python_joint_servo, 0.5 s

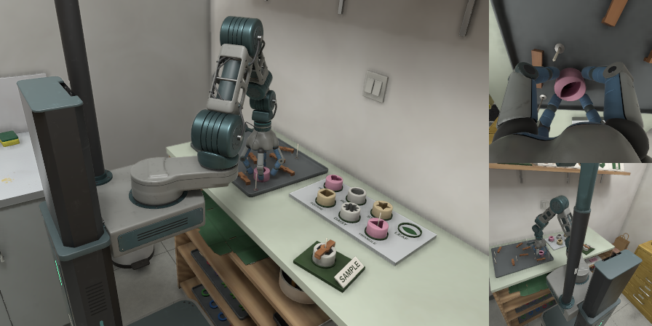R joints 21 -54 24 125 3 32 73, 488 92 38, 1 -5 -100, 74 -67 5, 59, tips 0 -39 157, 40 0 157, 0 39 158, -39 0 158. Torso joints 590. Base. Camera -273 -868 713, 51 72 -47, 82 -57 3
arm.servo_j([0.370, -0.935, 0.415, 2.190, 0.060, 0.551, 1.272])
arm.gripper.move(0.059)
arm.move_thumb(0.000, -0.039, 0.157)
arm.move_index(0.040, 0.000, 0.157)
arm.move_middle(0.000, 0.039, 0.158)
arm.move_ring(-0.039, 0.000, 0.158)
torso.move(0.590)
base.move(0.000, 0.000, 0.000)

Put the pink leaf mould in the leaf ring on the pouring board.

arm.servo_j([0.372, -0.936, 0.411, 2.193, 0.060, 0.548, 1.272])
arm.gripper.move(0.036)
arm.move_thumb(0.000, -0.023, 0.153)
arm.move_index(0.016, 0.000, 0.150)
arm.move_middle(0.000, 0.014, 0.150)
arm.move_ring(-0.014, 0.000, 0.150)
